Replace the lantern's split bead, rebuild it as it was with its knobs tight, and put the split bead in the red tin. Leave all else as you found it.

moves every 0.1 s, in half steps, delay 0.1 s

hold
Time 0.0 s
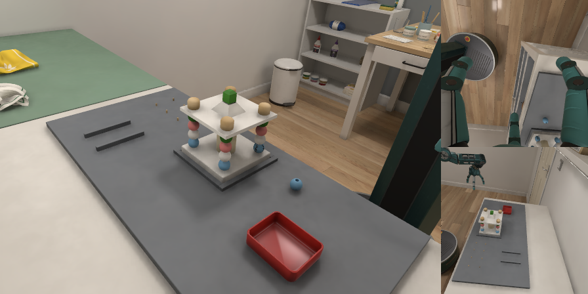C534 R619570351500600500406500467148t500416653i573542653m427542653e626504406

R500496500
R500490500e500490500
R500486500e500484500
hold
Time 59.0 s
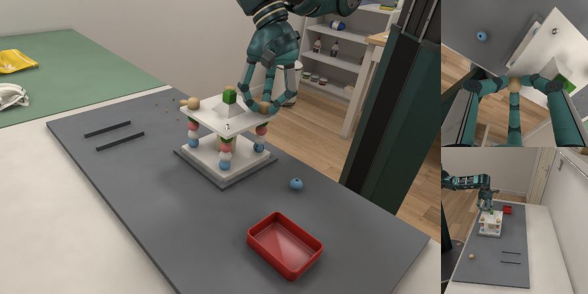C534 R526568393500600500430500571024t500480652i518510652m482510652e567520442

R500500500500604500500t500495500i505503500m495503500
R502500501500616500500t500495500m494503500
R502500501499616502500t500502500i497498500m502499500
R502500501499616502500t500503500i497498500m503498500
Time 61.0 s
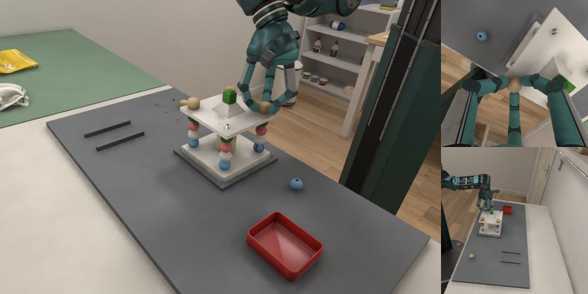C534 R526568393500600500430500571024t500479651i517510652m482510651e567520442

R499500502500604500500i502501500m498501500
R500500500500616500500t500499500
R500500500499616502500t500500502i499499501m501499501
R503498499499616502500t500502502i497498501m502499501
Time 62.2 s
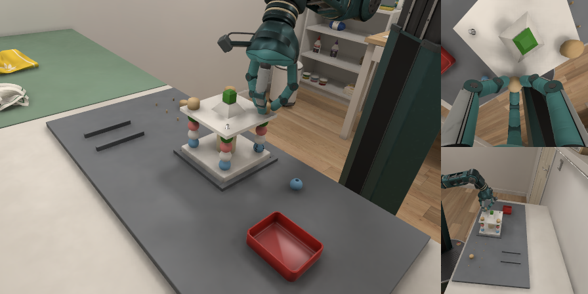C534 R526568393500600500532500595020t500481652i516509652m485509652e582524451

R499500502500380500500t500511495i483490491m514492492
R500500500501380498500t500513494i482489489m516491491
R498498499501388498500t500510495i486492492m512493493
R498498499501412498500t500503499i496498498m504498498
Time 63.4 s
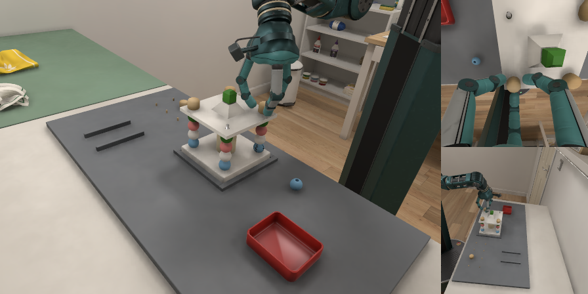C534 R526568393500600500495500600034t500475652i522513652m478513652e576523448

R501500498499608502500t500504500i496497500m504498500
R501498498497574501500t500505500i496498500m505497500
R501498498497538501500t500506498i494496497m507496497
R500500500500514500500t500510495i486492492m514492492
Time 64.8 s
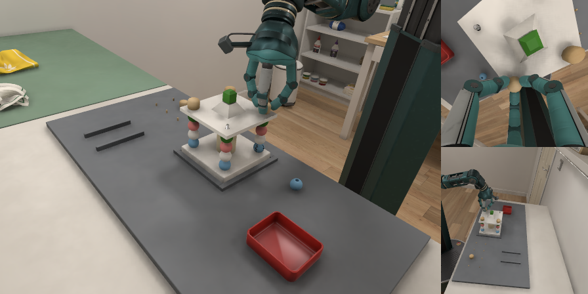C534 R526568393500600500522500598020t500482651i516509652m484509652e580524450

R499500502500382500500
R500500500500388500500t500510495i487492493m513493493
R500500500500412500500t500503499i496498499m504498499
R500500500500446500500t500499500i501500500m499500500
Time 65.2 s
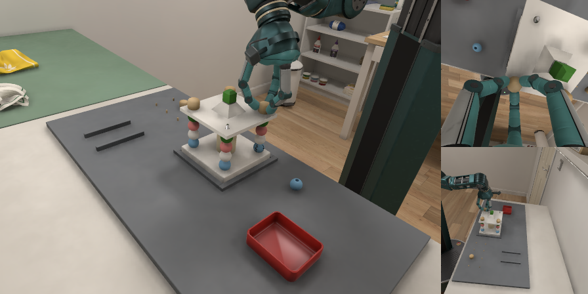C534 R526568393500600500443500582020t500482651i516509652m484509652e570522444

R500500500501492498500t500499500i501501500
R500500500501534498500t500498500i501501500m499501500
R499500502500576500500t500498500i502501500m498501500
R499500502499604502500t500494500i505503500m495503500
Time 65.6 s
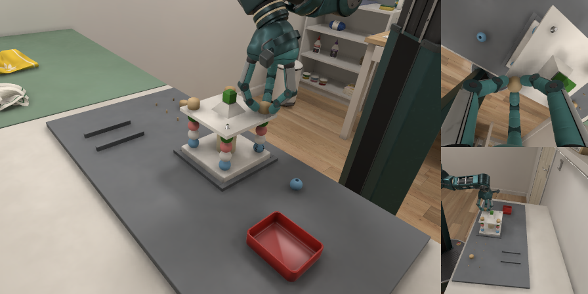C534 R526568393500600500433500575024t500480652i518510652m482510652e568521443

R502500501500616500500t500494500
R503500499500616500500t500503500i497498500m503498500
R501500498499616502500t500504500i496498500m504498500
R500500500499608502500
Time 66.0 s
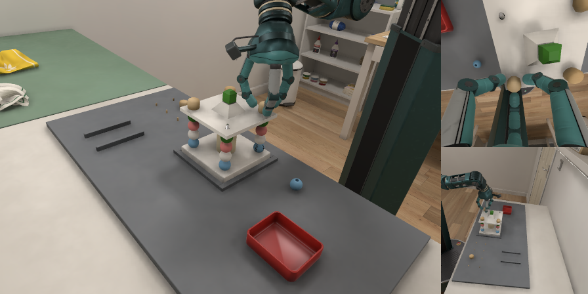C534 R526568393501600501505499600033t500475652i521512652m479512652e578524449

R501498498499574502500t500504500i496498500m504498500
R501498498499538502500
R500500500500506500500t500504500i500500501m499500500
R500502500500480500500t500503499i494497497m506497497
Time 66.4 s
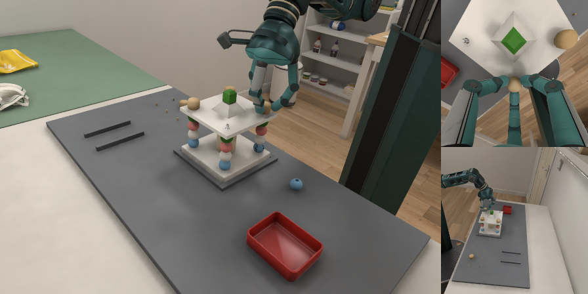C534 R526567393500600500557500582023t500480652i517510653m483510653e583524451

R500502500500438500500t500508496i486492493m514492493
R502502501501404498500t500514492i479488487m521488488
R500500500501386498500
R500500500500382500500t500514493
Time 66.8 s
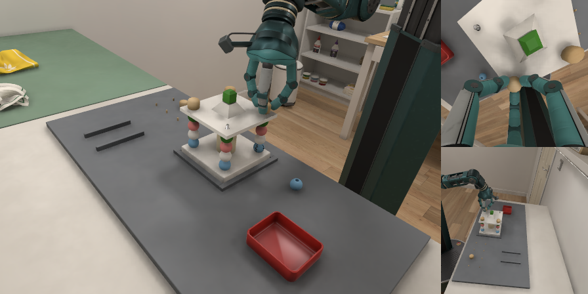C534 R526568393500600500522500598020t500481652i516509652m484509652e580524450

R500500500498382499500m518490489
R500500500498388499500t500510496i486492493m513492493
R500500500500412500500t500503499i496498498m504498498
R500500500500446500500t500499500i501500500m499500500
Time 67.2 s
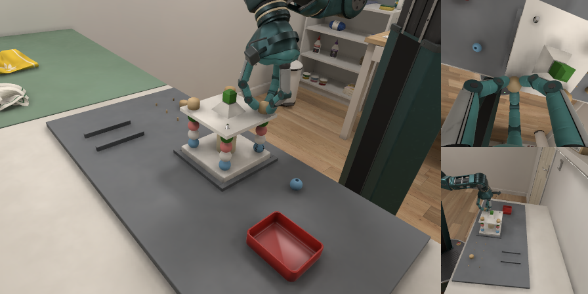C534 R526568393500600500443500582020t500481651i516509652m484509652e570522444

R500500500501492498500t500499500i501501500m499501500
R500500500501534498500t500498500i501501500m499501500
R502500501500576500500t500498500i502501500m499501500
R500500500502604501500t500495500i505503500m495503500
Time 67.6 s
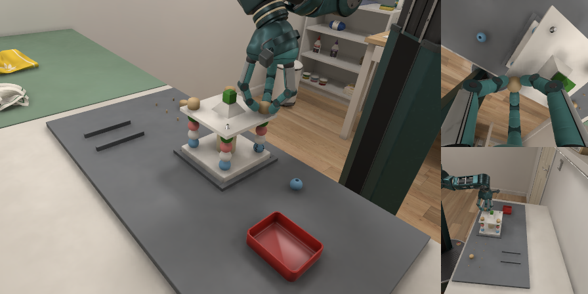C534 R526568393500600500433500575024t500479652i518510652m482510652e568521443

R502500501500616500500t500495500i505503500m495503500
R500500500499616502500t500503500i497498500m503498500
R502500501499616502500t500504500i496498500m504498500
R501498498499608502500
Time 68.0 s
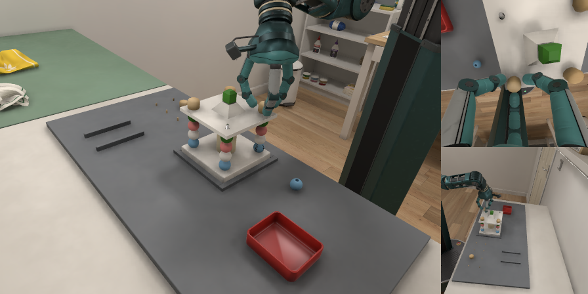C534 R526568393500600501505499600032t500475652i521512652m479512652e578524449

R501498498497574501500t500499500i496498500m504498500
R499500497497536501500t500504499i495497498m505497498
R500502500500506500500t500509496i488493493m512493493
R500500500502480501500t500515493i481489488m519489488
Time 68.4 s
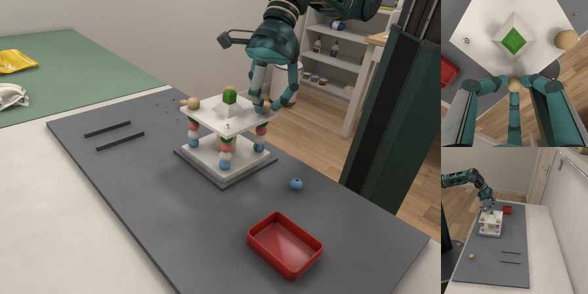C534 R526567393500600499556501583024t500479652i517510653m483510653e583524451

R500500500503440499500
R500500500501404498500
R500500500498386499500
R502498501498382499500
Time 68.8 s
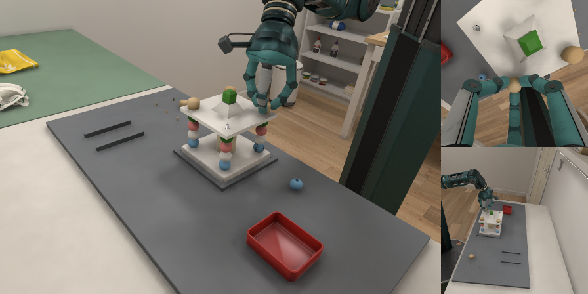C534 R526568393500600501522499598020t500482651i516509651m484509651e580524450

R500498500500382500500
R500500500500388500500t500509496i487493493m513493493
R500498500500412500500t500502499i496498498m504498498
R502498501501446498500t500499500i501500500m499500500
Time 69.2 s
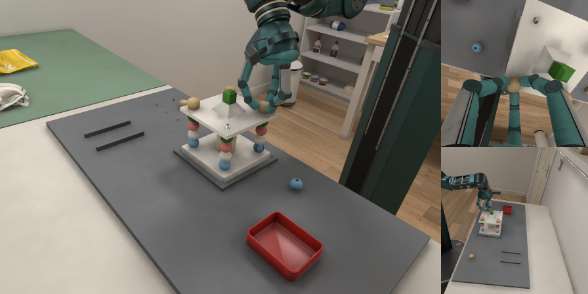C534 R526568393499600500443500582020t500482651i516509651m484509651e570522444

R502500501501492498500t500499500i501501500
R500500500500534500500t500498500i501501500m499501500
R499500502500576500500t500497500i502501500m498501500
R499500502500604500500t500496500i503502500m497502500
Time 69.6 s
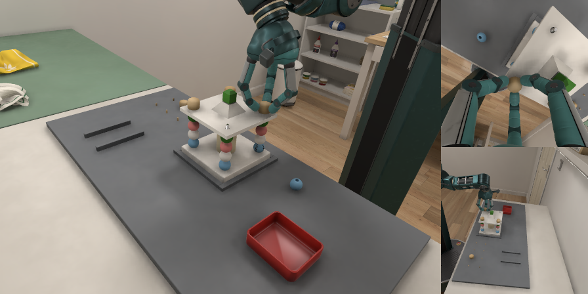C534 R526568393500600500433500574024t500480651i518510652m482510652e568521443

R502500501500616500500i502501500
R503500499500616500500t500501502i498499501m502499501
R501500498499616502500
R500500500499608502500t500503501i497498500
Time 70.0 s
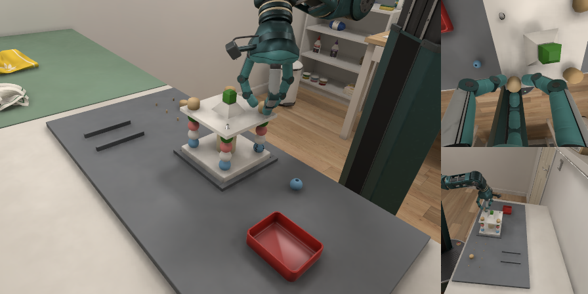C534 R526568393501600501505499600030t500476651i520511652m480512652e578524449

R501498498499574502500t500505500i496498500m504498500
R501498498499538502500t500505498i495497497m506497497
R500500500500514500500t500510495i487492493m513493493
R500500500500504500500t500514492i480488487m519489488
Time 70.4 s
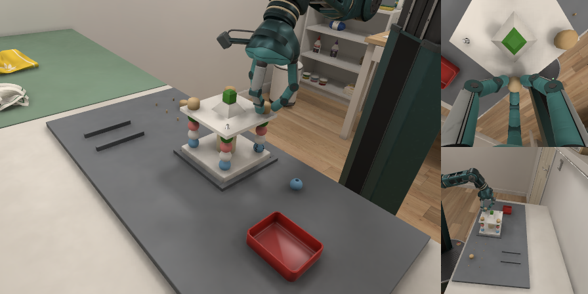C534 R526567393500600500557500582023t500480653i517510653m483510653e583524451

R500500500t500514493
hold
R500498500500498500500i481489489
R500498500500492500500
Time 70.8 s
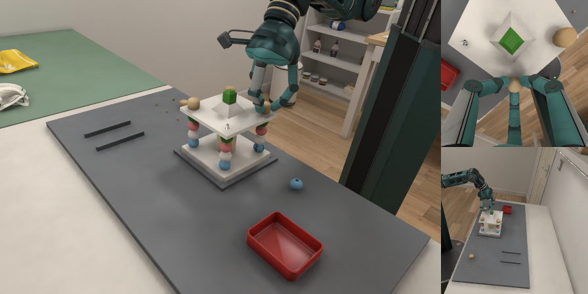C534 R526568393500600500558500581020t500482651i516509651m484509651e583524451

R500500500500476500500
R502500501501438498500
R502500501501404498500
R500500500500386500500
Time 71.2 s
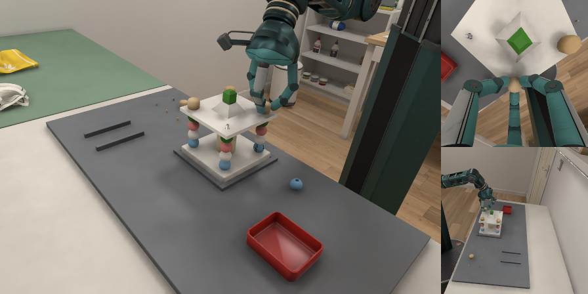C534 R526568393500600500540500592020t500482651i516509652m485509651e582524451

R500500500500382500500
R500500500500382500500
R500500500500390500500t500509496i486492493m513493494
R500500500501412498500t500503499i496498498m504498498
